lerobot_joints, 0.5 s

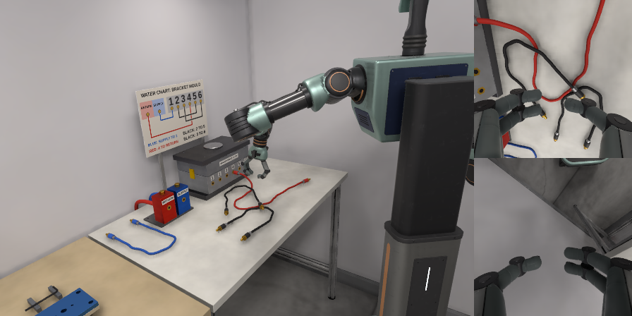R joints -16 7 137 4 -99 -86, 384 -258 143, 37 -3 -93, 1 100 -3, 30, tips 0 -24 129, 12 23 130, -12 23 131. L joints -22 72 115 54 -81 79, 357 485 128, 3 19 -98, -61 -77 -17, 30, tips 0 24 130, 12 -23 130, -12 -23 130. Torso joints 853. Base. Camera -954 599 689, 94 -3 -34, -5 -100 -6
{"right_j1.pos": -16.2, "right_j2.pos": 6.8, "right_j3.pos": 136.8, "right_j4.pos": 3.7, "right_j5.pos": -98.7, "right_j6.pos": -85.6, "right_grip.pos": 24, "right_thumb_x.pos": 0.0, "right_thumb_y.pos": -24.4, "right_thumb_z.pos": 129.2, "right_index_x.pos": 11.5, "right_index_y.pos": 22.9, "right_index_z.pos": 130.5, "right_middle_x.pos": -11.5, "right_middle_y.pos": 22.9, "right_middle_z.pos": 130.8, "left_j1.pos": -22.1, "left_j2.pos": 72.1, "left_j3.pos": 115.4, "left_j4.pos": 53.6, "left_j5.pos": -80.7, "left_j6.pos": 78.9, "left_grip.pos": 24, "left_thumb_x.pos": 0.0, "left_thumb_y.pos": 24.1, "left_thumb_z.pos": 129.5, "left_index_x.pos": 11.5, "left_index_y.pos": -23.0, "left_index_z.pos": 130.4, "left_middle_x.pos": -11.5, "left_middle_y.pos": -23.0, "left_middle_z.pos": 130.4, "t1.pos": 853.1, "forward.pos": 0.0, "left.pos": 0.0, "turn_left.pos": 0.0}

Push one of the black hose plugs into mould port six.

{"right_j1.pos": -16.2, "right_j2.pos": 6.8, "right_j3.pos": 136.8, "right_j4.pos": 3.7, "right_j5.pos": -98.7, "right_j6.pos": -85.6, "right_grip.pos": 24, "right_thumb_x.pos": 0.0, "right_thumb_y.pos": -24.3, "right_thumb_z.pos": 129.2, "right_index_x.pos": 11.5, "right_index_y.pos": 23.0, "right_index_z.pos": 130.2, "right_middle_x.pos": -11.5, "right_middle_y.pos": 23.3, "right_middle_z.pos": 131.2, "left_j1.pos": -19.1, "left_j2.pos": 72.0, "left_j3.pos": 99.3, "left_j4.pos": 58.9, "left_j5.pos": -85.7, "left_j6.pos": 80.1, "left_grip.pos": 24, "left_thumb_x.pos": 0.0, "left_thumb_y.pos": 25.0, "left_thumb_z.pos": 129.3, "left_index_x.pos": 11.5, "left_index_y.pos": -22.7, "left_index_z.pos": 130.6, "left_middle_x.pos": -11.5, "left_middle_y.pos": -22.7, "left_middle_z.pos": 130.6, "t1.pos": 853.0, "forward.pos": 0.0, "left.pos": 0.0, "turn_left.pos": 0.0}
